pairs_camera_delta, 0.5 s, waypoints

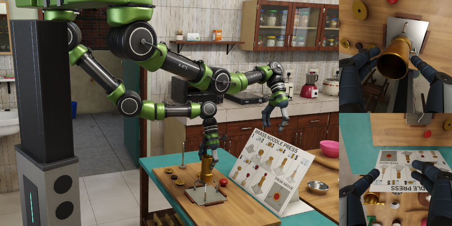R 447 55 1398, -13 97 20, -46 -24 86, 61, tips 0 -40 145, 12 39 146, -12 38 146. L 173 221 1481, -10 90 43, 38 44 -81, 58, tips 0 39 145, 12 -37 147, -12 -37 147. Base. Camera 774, 2 -97 -25

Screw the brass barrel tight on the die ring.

R: position x=+0 y=+0 z=+0 grip=+1 thumb thumb_x=+0 thumb_y=-1 thumb_z=+0 index index_x=+0 index_y=+0 index_z=+0 middle middle_x=+0 middle_y=+0 middle_z=+0 | L: position x=+0 y=+0 z=+0 rotation rx=-0.1 ry=+3.4 rz=+1.0 grip=-14 thumb thumb_x=+0 thumb_y=-4 thumb_z=+1 index index_x=+0 index_y=+9 index_z=+0 middle middle_x=+0 middle_y=+9 middle_z=+0 | base forward=+0 left=+0 turn_left=+0.0
